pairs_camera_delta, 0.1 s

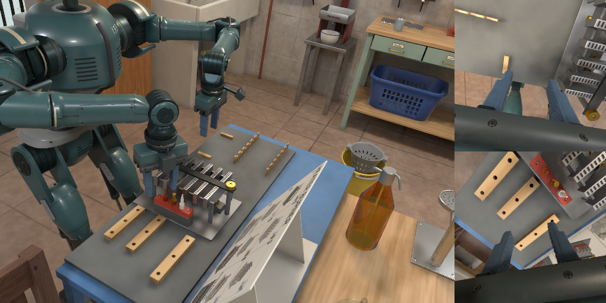R -155 84 891, -10 83 55, 85 -22 48, 50. L -56 -70 1158, -10 83 56, -48 45 -75, 50. Base. Camera 759, 10 -83 -56

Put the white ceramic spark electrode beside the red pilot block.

R: position x=-14 y=+14 z=-10 rotation rx=+0.1 ry=-0.2 rz=+0.2 | L: position x=+0 y=+0 z=+0 | base forward=+0 left=+0 turn_left=+0.0
